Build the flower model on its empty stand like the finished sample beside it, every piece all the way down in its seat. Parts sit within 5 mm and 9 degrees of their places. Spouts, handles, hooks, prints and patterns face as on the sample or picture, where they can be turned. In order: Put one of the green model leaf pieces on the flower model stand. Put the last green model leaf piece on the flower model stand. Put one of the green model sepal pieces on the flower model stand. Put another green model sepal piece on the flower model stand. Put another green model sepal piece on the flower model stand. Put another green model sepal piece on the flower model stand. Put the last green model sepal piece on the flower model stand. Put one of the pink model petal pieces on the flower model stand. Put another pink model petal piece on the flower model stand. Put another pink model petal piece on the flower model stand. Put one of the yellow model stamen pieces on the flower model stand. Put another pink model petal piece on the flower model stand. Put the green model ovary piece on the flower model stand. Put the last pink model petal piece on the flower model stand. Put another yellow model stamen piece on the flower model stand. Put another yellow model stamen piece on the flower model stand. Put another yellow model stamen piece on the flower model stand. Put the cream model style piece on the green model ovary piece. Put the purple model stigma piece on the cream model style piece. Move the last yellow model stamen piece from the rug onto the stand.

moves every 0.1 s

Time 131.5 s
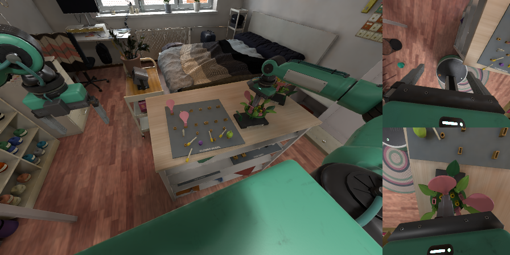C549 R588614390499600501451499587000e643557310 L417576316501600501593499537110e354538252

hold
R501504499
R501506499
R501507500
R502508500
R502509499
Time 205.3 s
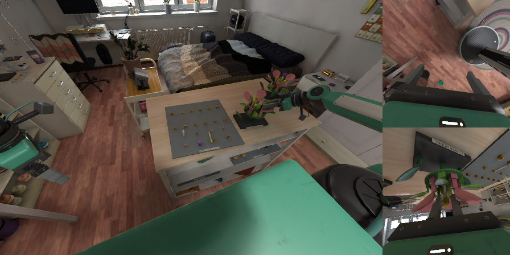C549 R602610390443564552432500427024e658558271 L404587287500600500582500443110e344549220

R495473496497494497500e499501508
R489473492496489494500
R479480486493480489500
R471489480490472484500
R464497476491465479500
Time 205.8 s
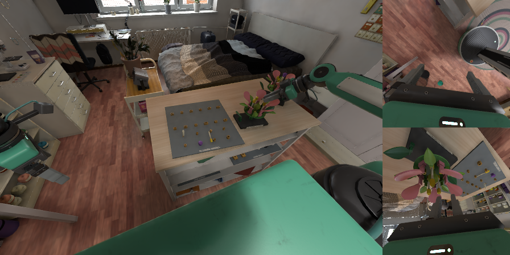C549 R593598384444577529455500411024e657557279 L404587287500600500582500443110e343549220

R461503473493460475500
R460511473496458473500
R461517474499458472500
R462526476504458472500e472497556
R462532478509458473500e470497553
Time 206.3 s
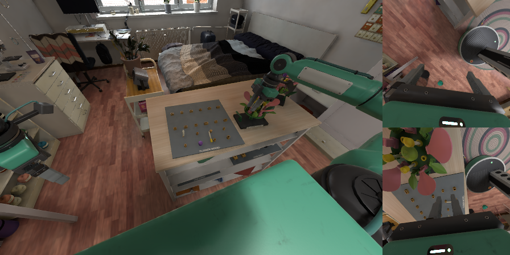C549 R572605370482598496529501404024e648556303 L404587287500600500582500443110e344549220

R461538480513458475500e468499550 Le500501498
R460541482516458478500
R459541485520459481500
R458539486522459484500
R458535487524461488500
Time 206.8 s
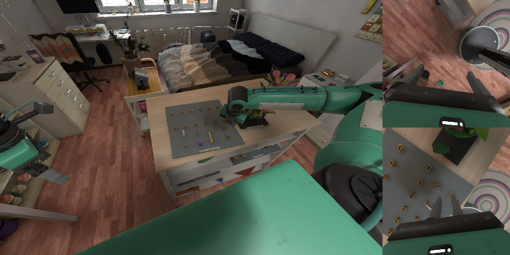C549 R550626361515594530588501452024e633558324 L404587287500600500582500443110e344549220

R458531488524463492500e464517534
R462525489521468496500e468517527
R469520491517474499500e474517519
R479515493512481500500e482513513
R487511495508488501500
